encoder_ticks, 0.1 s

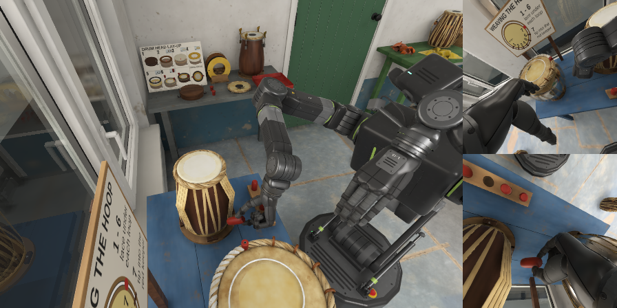R joints 128 30 -110 97 -90 71 104, 605 -146 171, 76 -36 -55, -36 47 -80, 9, tips 15 31 124, 15 64 125, 7 45 65, -10 42 58, -22 41 52. L joints 140 28 -78 107 94 -102 79, 439 58 369, 0 0 -100, -100 0 0, 96, tips 15 12 123, 21 -106 124, 4 -106 125, -13 -107 122, -28 -104 102. Torso joints 142. Base. Camera 842 185 802, -39 -63 -67, -84 54 -2
3509,2389,798,3156,1019,2858,3226,9,15,31,124,15,64,125,7,45,65,-10,42,58,-22,41,52,3643,2367,1165,3264,3114,889,2950,96,15,12,123,21,-106,124,4,-106,125,-13,-107,122,-28,-104,102,142,0,0,2048

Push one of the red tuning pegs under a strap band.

3517,2320,763,3100,942,2884,3271,0,16,37,122,16,57,123,7,45,65,-11,42,58,-21,41,52,3643,2367,1165,3264,3114,889,2950,96,15,12,123,21,-106,124,4,-106,125,-13,-107,122,-28,-104,102,142,0,0,2048
